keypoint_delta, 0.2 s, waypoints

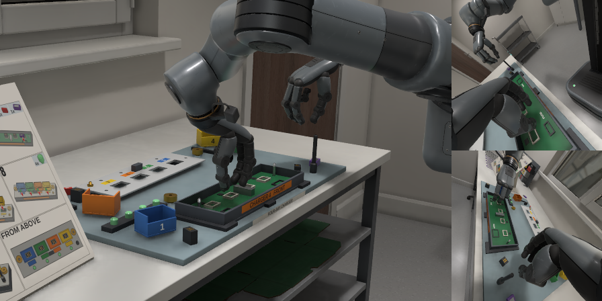R 188 341 1586, 0 100 -1, -96 0 -27, 15, tips 18 33 122, 25 63 124, 6 65 123, -13 40 66. L 26 403 1307, 0 100 2, -62 2 -78, 25, tips 17 -26 123, 25 -68 125, 6 -68 124, -13 -40 66. Base. Camera 476, 1 26 97, 100 -4 0

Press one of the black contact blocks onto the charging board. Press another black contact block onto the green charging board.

R497503495510500500489500499t499493502i500504501m500503502r500500502 L491501482496500495504500500t500500500i500501500m500500500r500500500 B500500500
